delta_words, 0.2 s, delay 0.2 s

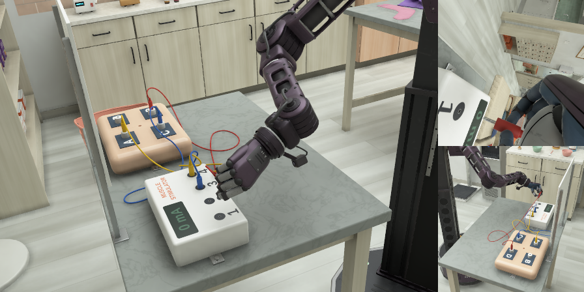R -42 460 650, -80 57 21, -26 -1 -97, 2, tips 15 27 90, 15 46 92, 5 38 53, -8 35 47, -18 35 43. Base. Camera 582, -4 49 87, 100 9 0

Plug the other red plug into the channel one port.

R left 10 down 5 near 4 tipaway 2 ccw 7 tipleft 9 close 2t500508497i501493496m500500500r500500500l501499501 B500500500
